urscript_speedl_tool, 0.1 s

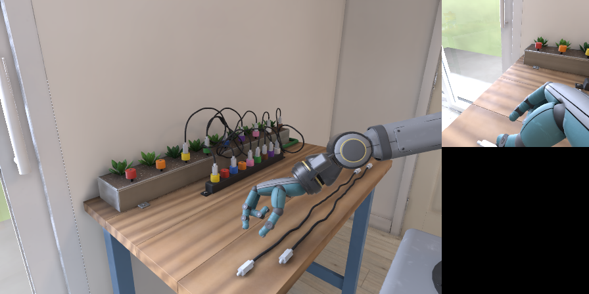R 59 282 413, -43 75 -51, -75 3 66, 13, tips 13 22 105, 13 57 105, 5 37 63. Base. Camera 354, 0 30 95, 100 1 0

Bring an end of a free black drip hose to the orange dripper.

speedl(in_tool([-0.058, -0.012, 0.055, 0.00, 0.00, 0.00]), a=5)
rq_move(214)
set_thumb([0.000, 0.000, 0.000])
set_index([0.000, 0.000, 0.000])
set_middle([0.000, 0.000, 0.000])
set_base([0.000, 0.000, 0.00])
